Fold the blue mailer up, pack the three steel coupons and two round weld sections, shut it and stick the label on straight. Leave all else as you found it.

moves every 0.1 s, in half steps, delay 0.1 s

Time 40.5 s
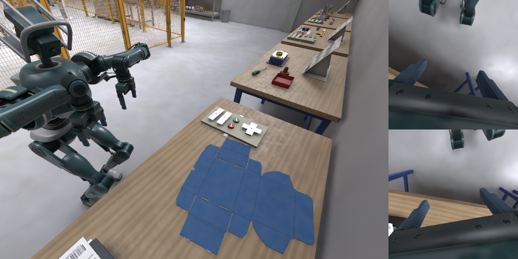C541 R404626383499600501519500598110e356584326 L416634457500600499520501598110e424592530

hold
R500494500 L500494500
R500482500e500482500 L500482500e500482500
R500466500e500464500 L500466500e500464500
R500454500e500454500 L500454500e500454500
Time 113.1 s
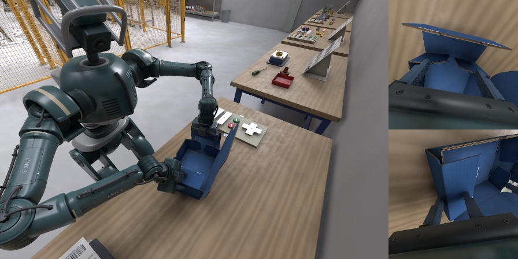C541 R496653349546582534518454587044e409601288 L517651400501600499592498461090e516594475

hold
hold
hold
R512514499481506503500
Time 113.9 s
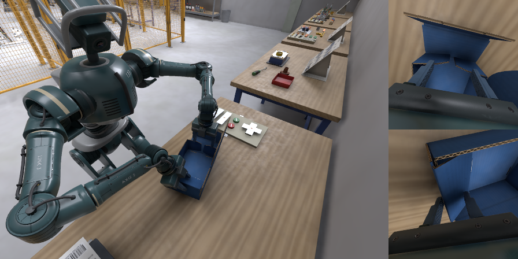C541 R499658349547588501530483594044e423602293 L517651400501600499592498461080e515594475

R514530496459520496500
R509518496473512496500
R503508498490504499500
hold
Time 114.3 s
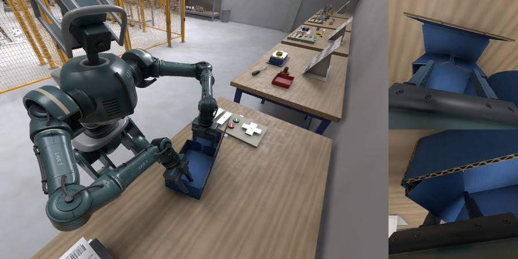C541 R501662348548585479539501592044e431604299 L517651400501600499592498461080e515594475

hold
R503502501
R502504499500500500490
R499510496500500500490
R497516492500500500490
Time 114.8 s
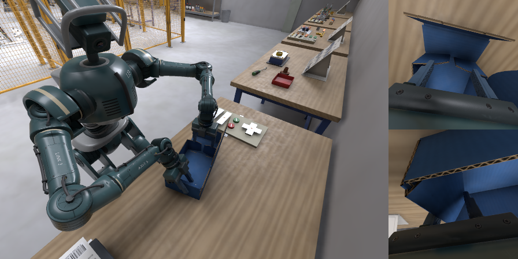C541 R501662348548585479539501592040e431604299 L517651400501600499592498461080e515594475

R497522492499500503490
R498524489499500503490
R498528489498500501490
R497528488498502501490
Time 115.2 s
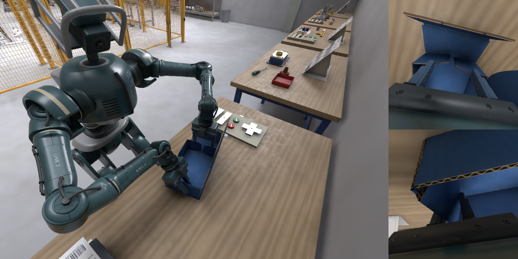C541 R500664346548585480538501593024e429605298 L517651400501600499592498461080e515594475

R497524492499502503480
hold
hold
hold
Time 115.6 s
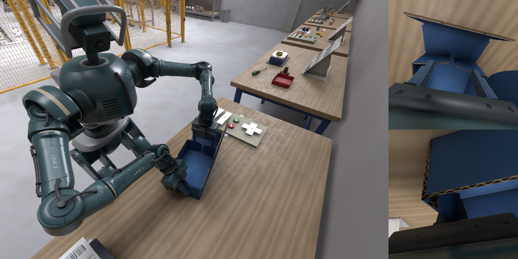C541 R499665344549585480538499593009e427605297 L517651400501600499592498461079e515594475

hold
R500520500498502504497
R500526500
R500530500
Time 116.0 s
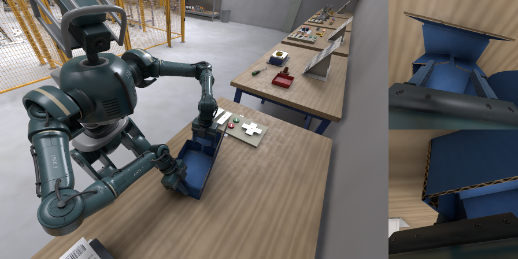C541 R499666344549585480538500592009e427605297 L517651400501600499592498461079e515594475

R500534500e510506508
R499540498498502504508
R499542498
R501538497497500502508
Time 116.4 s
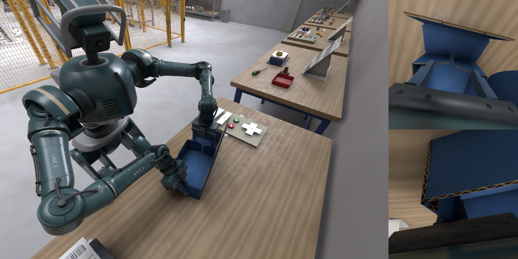C541 R499666345549585480538500592010e428605297 L517651400501600499592498461079e515594475

R501534497
hold
hold
R501532497496502498512
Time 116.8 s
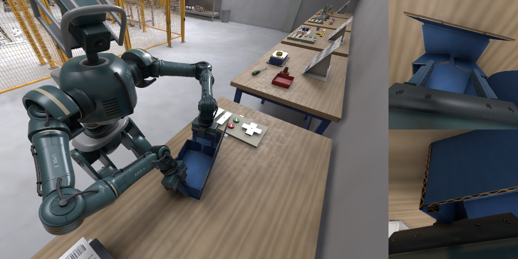C541 R499667345547586481538500592010e428605297 L517651400501600499592498461079e515594475

R502534496494502499500
R501532494493500500500
R500532493488500501500
R501532490486502500500
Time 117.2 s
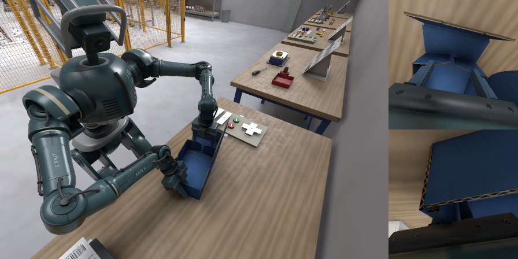C541 R499668344545587479538503593022e429605298 L517651400501600499592499461079e515594475

R502532492486502500500
hold
R502532496
R502532496
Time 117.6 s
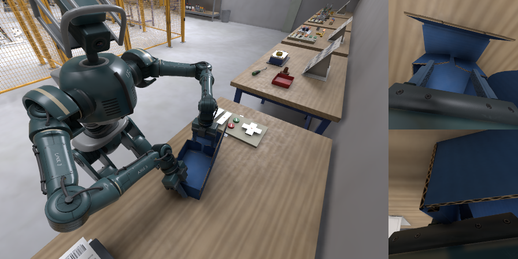C541 R498668344544586475537508592022e430605298 L517651400501600499592499461079e515594475

hold
L499510503
R503528498498502494500 L495474503
R504524499503502493500 L490436507502498503500e502462506
R506520501504502492500 L493430512499480503500
R506516501504502492500 L497450517498462504500
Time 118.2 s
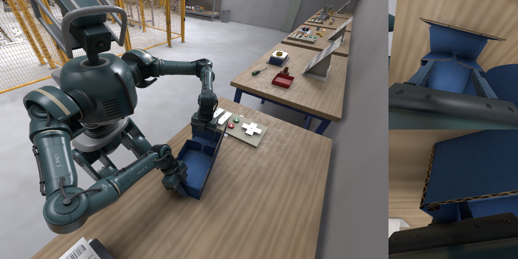C541 R499668344545587478537504593022e429605298 L515642401500600499593500463080e516591475

L499468520497448502500
R503516498498502494500 L501478519497440502500
L502484521495438503500
L505486521495438503500
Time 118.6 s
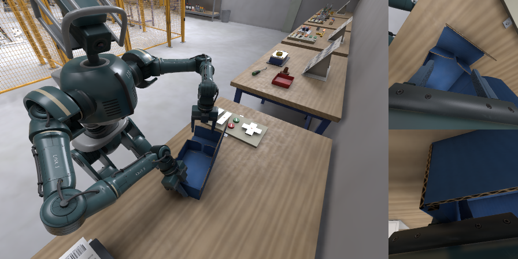C541 R499667345547586480538501593022e428606297 L514636405499600496600502502080e515587481

L505486521495438503500
L507488522495438503500e491490533
L510492522497440502500
L515496522497440502500
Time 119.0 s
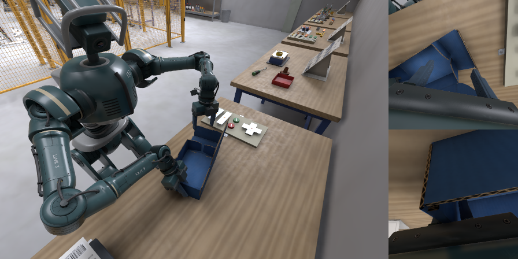C541 R499667345547586480538501593022e428605297 L516632410499600492588505547080e513586488

L517498522496438505500
L518498524495438503500
L517498522495438503500
L516500520497442502500
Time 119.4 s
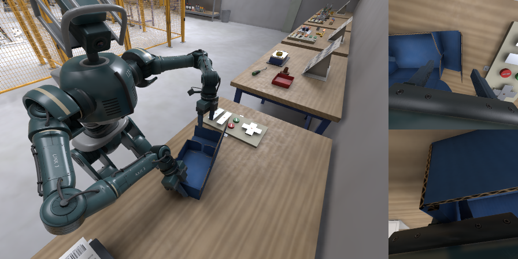C541 R499667345547586480538501593022e428605297 L519631416501599488553510584080e510586496

L513500513498464501500
hold
hold
hold
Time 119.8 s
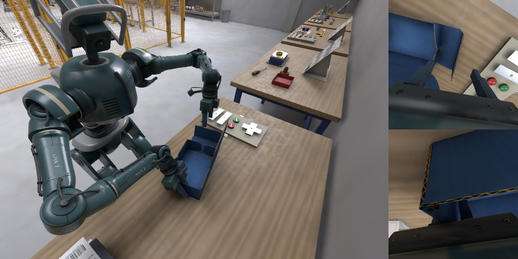C541 R499667345547586480538501593022e428605297 L521631418503599487539511592080e509587498

hold
hold
L502504499
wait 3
L517506518498500501464
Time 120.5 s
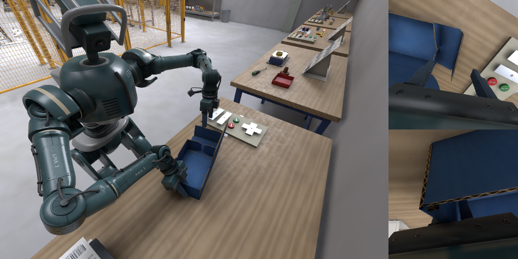C541 R499667345547586480538501592022e428605297 L521631418503599487539511591080e509587498

L530512538497500502500
L537516548495500503500
L535520544494500502500
L527544530492500498500e479512533
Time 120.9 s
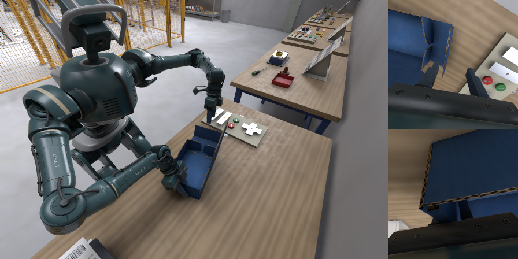C541 R499667345547586480538501592022e428605297 L527634426501599484539515591049e505589506

L520572515491502497500e482520527
L514584507489502495500e484522523
L512582504488500496500
L498560479483502500500
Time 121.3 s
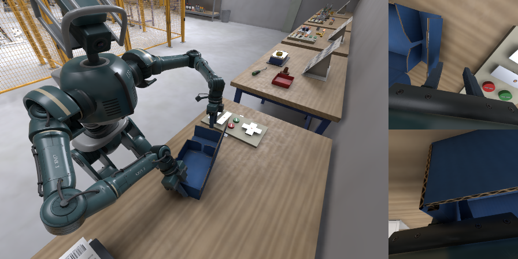C541 R499667345547586480538501592022e428606297 L531650429504597476540521589044e501593511

L485536452479504505500
L476510436476504507500
L478494435471504507500
L477486434470504506500
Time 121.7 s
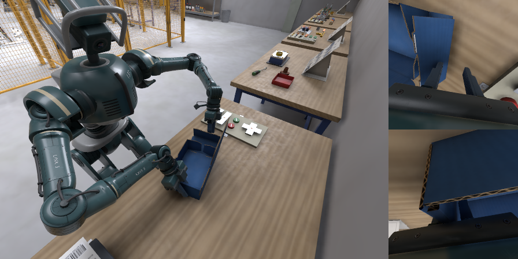C541 R499667345547586480538501592022e428606297 L527654417499591458541538583044e502597510

L477486434472504505500
L477490434476504504500
L477492434484504501500
L479496432495502496500e524506457
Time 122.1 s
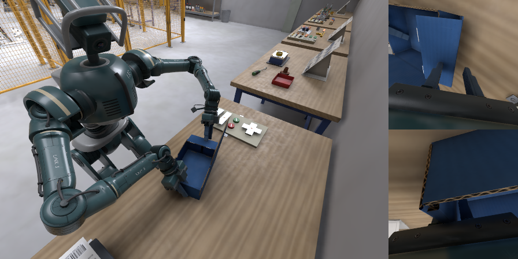C541 R499667345547586480538501592022e428606297 L522651405496583444542552574044e503599508

L484500436502498489500e527500451
L492508460513494479500e525492454
L499518484520492472500
L503524493525490469500
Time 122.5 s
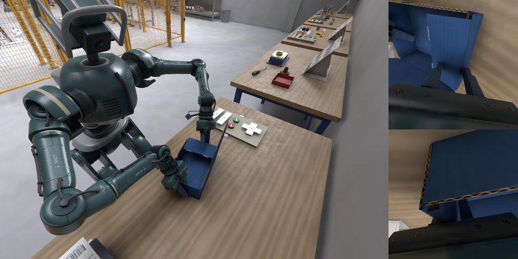C541 R499667345547586480538501592022e428605297 L519652394509586450546540579044e509599496

L505526497525488469500
L507526496524486467500
L508526497522484468500
L509526496522484468500
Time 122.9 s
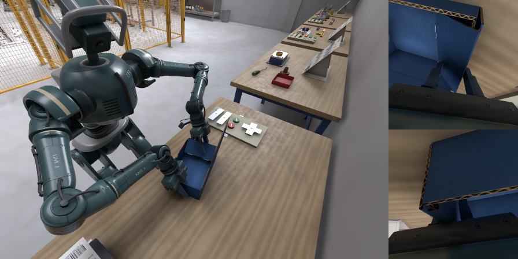C541 R499667345547586480538501592022e428605297 L520657394535588468544515589044e513600484

L509526496520486469500
L508516497512492482500
L504506499504496495500
L503504501502498499500
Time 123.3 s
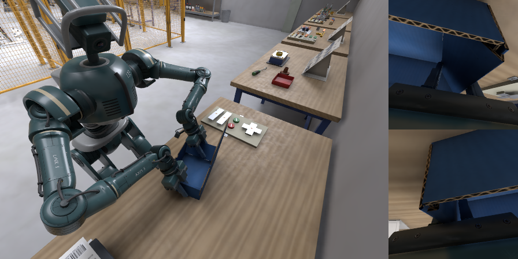C541 R499667345547586480538501592022e428605297 L521660393549585479539501592044e514603476

hold
hold
L503508505500500500460
L507516510500500500460
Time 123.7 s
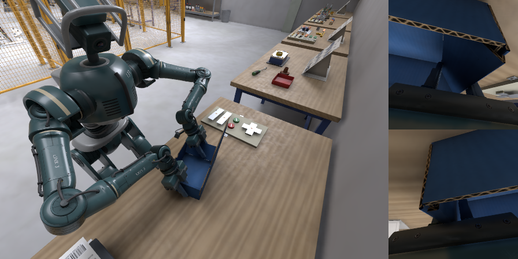C541 R499667345547586480538501592022e428605297 L521661393549584479538500592044e514603476

L506520513501500502460
L505518511
L505520511
L507520514503500501463
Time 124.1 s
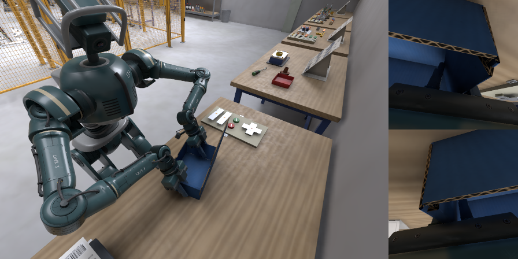C541 R499667345547586480538501592022e428605297 L521664395549584478539501592028e514604478

L506516513
L507514510
hold
hold
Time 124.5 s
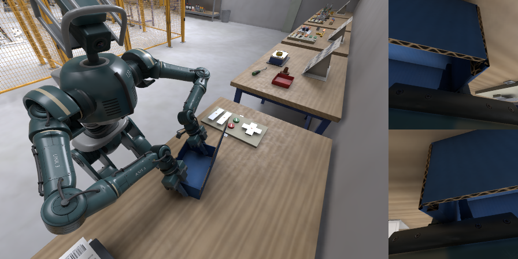C541 R499667345547586480538501592022e428606297 L522664397549585479538501593009e513604479

hold
hold
L502514499500502500508
L502516499
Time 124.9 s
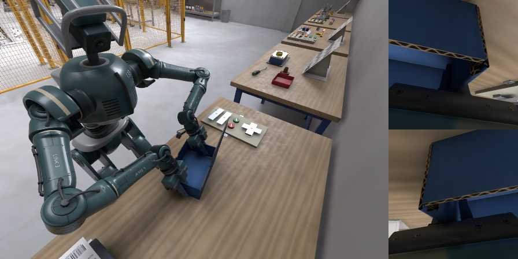C541 R499667345547586480538501592022e428606297 L522664397549585479538501592009e513604479

L502522499
L502526499500502500508
L502530499
L502532499501502502500e499506496
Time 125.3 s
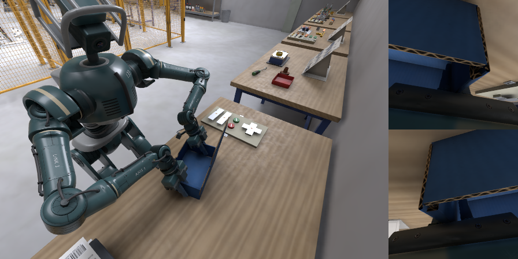C541 R499667345547586480538501592022e428606297 L522665397550584479538501593009e513605479

L502536499
hold
L502530499
hold
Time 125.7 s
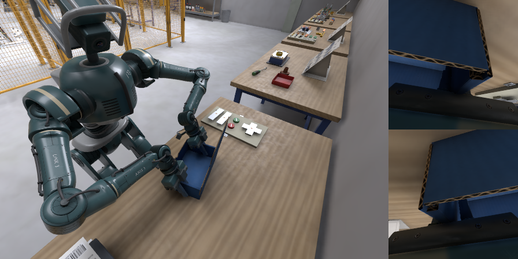C541 R499667345547586480538501592022e428606297 L522666397548585480538501593010e513604479

hold
hold
L502530499499502498511
L502532499501502497500
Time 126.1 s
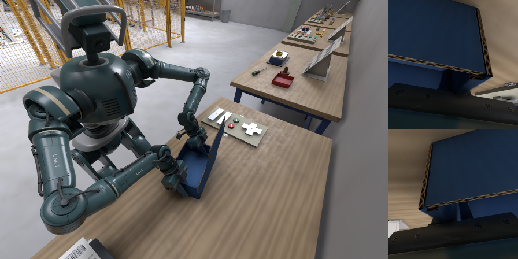C541 R499667345547586480538501592022e428606297 L522666397548585480538501593013e513604479

L504532502504502495500
L505532504507502493500
L506532506509500492500
L506530506511500491500
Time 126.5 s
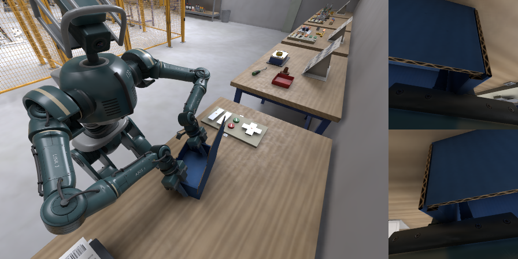C541 R499667345547586480538501592022e428606297 L522666397548586482539498592021e514604478

hold
L506530501
hold
hold
R499474498499500498512 L504484499492500496513
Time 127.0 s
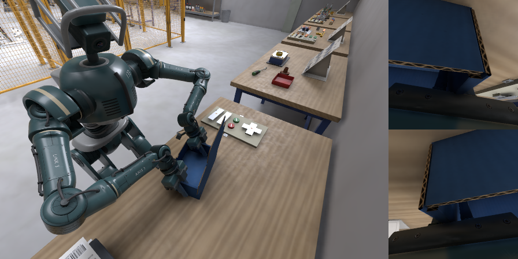C541 R499667345547586480538501592022e428606297 L522666397549586485539494592021e514604476

R494428499e498462489 L500438500484500498500e498472530
R486396500e493446486 L492396503e502452528
R473400499498498497500e483450482 L481390518496502498500e501444526
R478438493499484498500e469464480 L488414547512520504500
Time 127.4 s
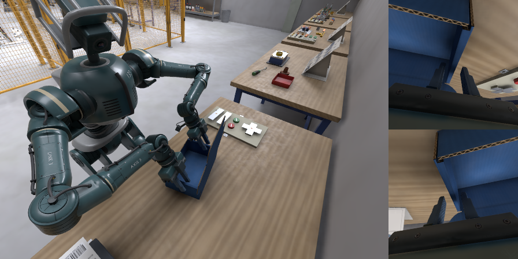C541 R496649344548586479538501593034e426596294 L520648399548585479540500592034e514596482

R489472488500470500500 L499440578527540511500
R493488486500464500500 L507456596534550515500
R491492482501462497500 L511462603536554517500
R491496480501462497500 L526468600536558517500
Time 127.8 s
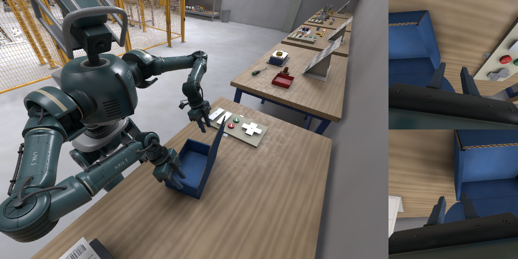C541 R493645341552585492514501599034e415593289 L521637418534593485568486572034e508587501

R492498477502462499500 L546474590536558517500
R492498477500462500500 L570480571537556516500
R492496477500462500500 L590482558537556516500e507480486
R492496477500462500500 L599484551537556516500
